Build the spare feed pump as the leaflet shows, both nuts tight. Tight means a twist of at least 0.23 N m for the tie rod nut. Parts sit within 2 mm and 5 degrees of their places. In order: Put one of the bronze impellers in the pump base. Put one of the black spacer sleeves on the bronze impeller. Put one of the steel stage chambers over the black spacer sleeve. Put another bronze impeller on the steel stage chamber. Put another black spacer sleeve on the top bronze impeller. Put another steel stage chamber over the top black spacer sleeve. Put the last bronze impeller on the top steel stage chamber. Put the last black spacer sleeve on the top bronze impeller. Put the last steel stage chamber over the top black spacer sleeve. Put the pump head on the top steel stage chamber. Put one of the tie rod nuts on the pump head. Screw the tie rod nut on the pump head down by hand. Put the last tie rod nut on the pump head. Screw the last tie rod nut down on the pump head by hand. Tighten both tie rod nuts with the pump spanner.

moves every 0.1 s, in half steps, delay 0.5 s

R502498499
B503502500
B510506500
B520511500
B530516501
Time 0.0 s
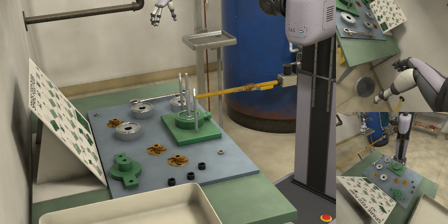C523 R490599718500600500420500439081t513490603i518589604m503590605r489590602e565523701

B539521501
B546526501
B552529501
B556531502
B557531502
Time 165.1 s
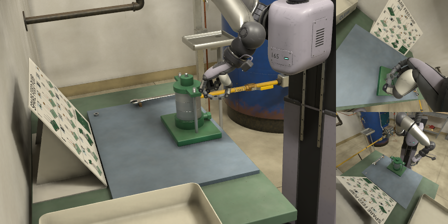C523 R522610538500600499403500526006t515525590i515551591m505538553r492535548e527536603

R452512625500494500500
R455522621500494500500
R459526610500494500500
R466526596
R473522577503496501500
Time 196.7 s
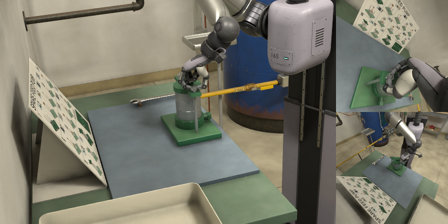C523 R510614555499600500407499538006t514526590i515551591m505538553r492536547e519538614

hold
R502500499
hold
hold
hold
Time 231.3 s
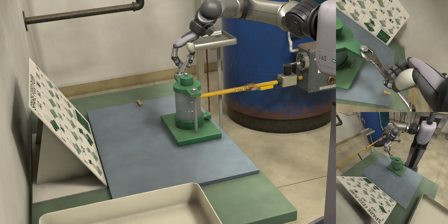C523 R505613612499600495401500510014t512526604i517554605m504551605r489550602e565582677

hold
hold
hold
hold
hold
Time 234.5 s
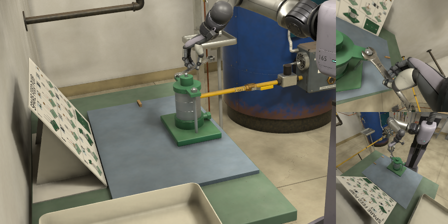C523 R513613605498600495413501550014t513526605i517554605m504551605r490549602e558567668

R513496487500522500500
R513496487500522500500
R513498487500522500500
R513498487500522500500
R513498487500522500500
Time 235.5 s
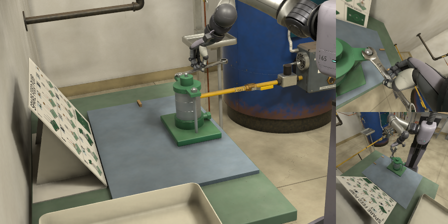C523 R517613601496600496431501573014t513526605i517554605m504551605r490549602e553557658

R509498484500520500500e500470464
R509498484500522500500
R510498483500522500500
R509496484500522500500e500474464
R509498484502520499500e503470462
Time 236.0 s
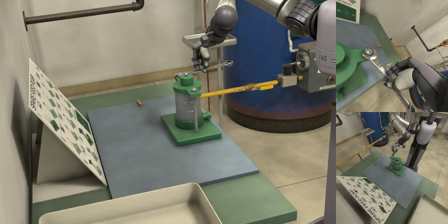C523 R519613598496600496444501583014t513526605i517554605m504551605r490549602e552552652

R507498485500520500500
R508498483500522500500
R506496484500522500500
R506496484500522500500
R506498484500522500500
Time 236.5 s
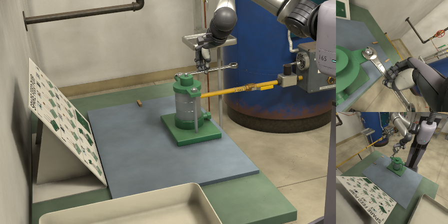C523 R520613595495600497457501590014t513526605i517554605m504551605r490549602e551547644

R506498484500520500500
R505498482501520502500e502484464
R505498482501520502500e506478462
R505496482500522500500e504482463
R505496482500522500500
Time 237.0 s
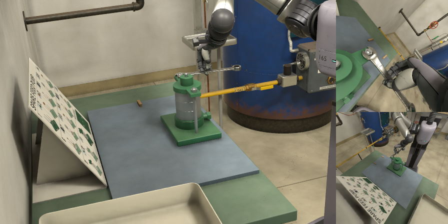C523 R521613592495600498470501595014t513526605i517554605m504551605r490549602e551544638

R503498483500522500500
R503498483500522500500
R503498483500522500500
R502496482500522500500
R500498483500522500500
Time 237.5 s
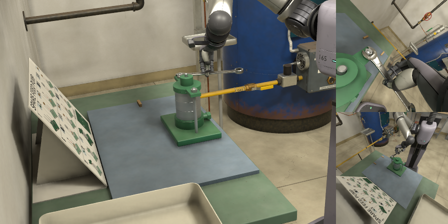C523 R521613589495600499486500599014t513526605i517554605m504551605r490549602e551542631

R500496483500520500500
R501498484500520500500m500495497r500500501
R501498484500522500500
R500498483500522500500
R499496484500522500500r500498499
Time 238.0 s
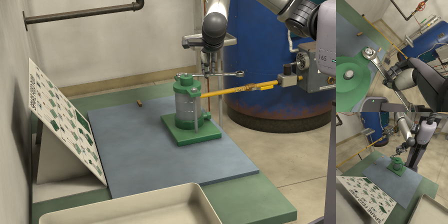C523 R521613586495600500501500600014t513526605i517554605m504551605r490549602e550542626

R499498484500520500500r500496499e501498473
R499498484500520500500e504494471
R499498484501518502500e507492471
R499496488501514502500t499511496m500496498r500499499e505496479
hold
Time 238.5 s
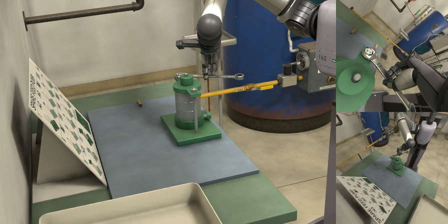C523 R520613583495600500516500599014t513526605i517554605m503551604r489549603e549543622

hold
hold
hold
R504498499500498500500
R506498501500496500500
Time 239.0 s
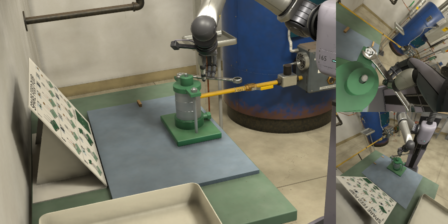C523 R520613581495600502526500597014t513526604i517554605m503551604r489549603e550542617

R504498502500494500500
R505496504
R504496502500496500500
hold
hold
hold
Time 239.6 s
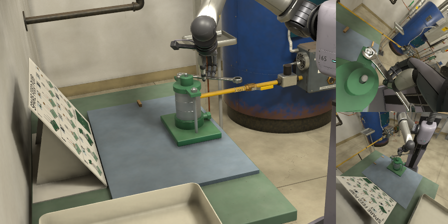C523 R520613581495600501524500597014t513526604i517554605m503551604r489549602e550542617

R506498498
R511498498
R515498497
R518498498
R518498498
R518498498
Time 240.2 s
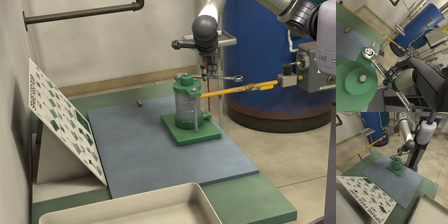C523 R520613581495600501523500597014t513526604i517554605m503551604r489549602e550542618

R517496496
R519496496
hold
R511498498
hold
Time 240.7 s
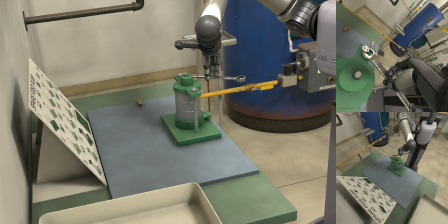C523 R523613581495600501523500597014t513526604i517554605m503551604r489549602e550541618

hold
Rt498511497m500496499
hold
R506496505500494500500
R509496513499484498500
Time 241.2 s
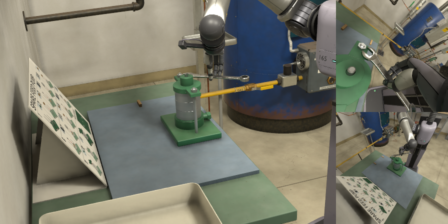C523 R525613580495600501523500597014t513526604i517554605m503551604r489549602e551541618

R515494521499474498500
R516494528499468498500
R514494531499464498500
R512496535499460498500
R507496539500458500500
R504496541500456500500
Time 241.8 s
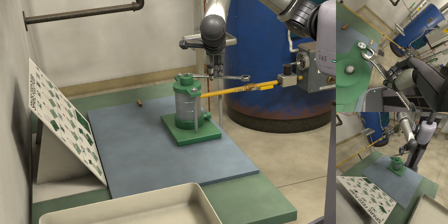C523 R526612582495600501516500599014t512526604i517554605m503551605r489549602e551540621

R501496543500454500500
R498496543500454500500
R495496542500454500500
R491496540500454500500
R488498540500454500500
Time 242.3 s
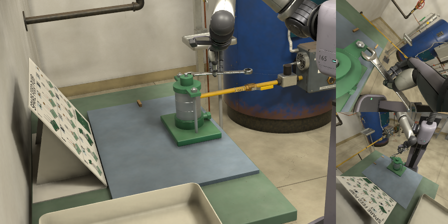C523 R527612589496600499488501599014t512526604i517553605m503551605r489549602e554538631

R487498538501454502500
R484498537501454502500
R482496537501454502500t500511496
R479496536500454500500e518548580
R478496535500454500500e514568585
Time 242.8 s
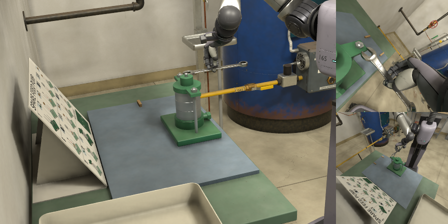C523 R526612598497600497457501590014t512526604i517553605m503551605r489549602e557540645

R474498533500454500500e512586584
R472498529500454500500e511602580
R469498526501454502500e510610568
R468498524501454502500e512620560
R465498524501454502500e513620547
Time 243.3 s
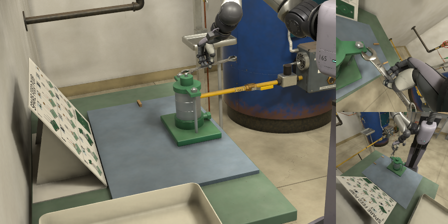C523 R522611605498600496433501574014t512526604i517554605m503551605r489549602e561548660

R463498523501454502500e514620539
R461498522501454502500
R461498517500454500500
R457498515500454500500
R453496513500456500500e512538511
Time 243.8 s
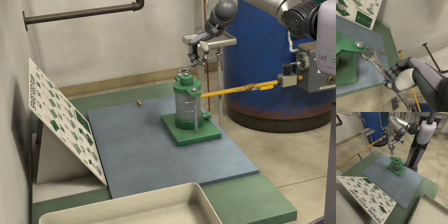C523 R516611611499600496413501549014t512526604i517554605m503551605r489549602e563569674

R459496511501464502500
R473498506501476502500
hold
hold
Rt501511497
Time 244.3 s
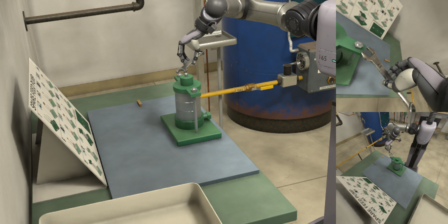C523 R508611615500600495402501519014t512526604i517554605m503551605r489549602e566586678

hold
hold
hold
hold
hold
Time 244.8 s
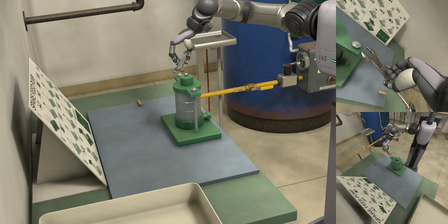C523 R503611616500600496400501506014t512526604i517554605m503551605r489549602e566587679

R503502491500502500500
R506506484502504499500
R508506480
R508502480
R507498485
R503498491
R498498494500498500500
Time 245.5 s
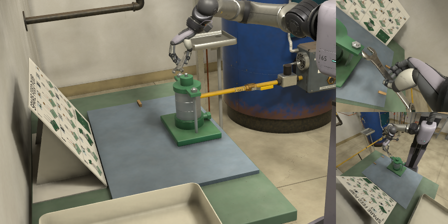C523 R503611616500600496400500506014t513526604i517554605m503551605r489549602e566586678

R492498496500494500500
R485498496500486500500
R478498496500476500500
R472498495500466500500
R469498494498460501500
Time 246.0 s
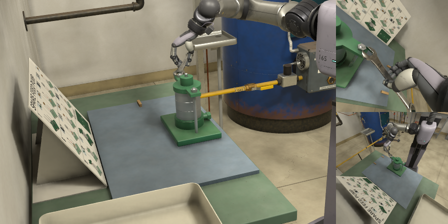C523 R504612613501600496400501507014t513526604i517554605m503551605r489549602e565583678

R469498494498462501500
R474498494498466501500
R482496491501474502500
R490496492501484502500
hold
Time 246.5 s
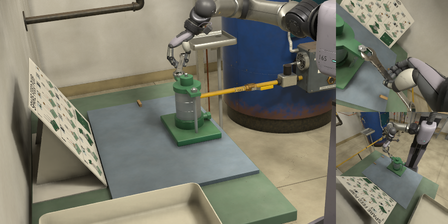C523 R500612613502600497400501493014t512526604i517553605m503551605r489549602e565583678

hold
hold
hold
R502498496500500500500
R504498492
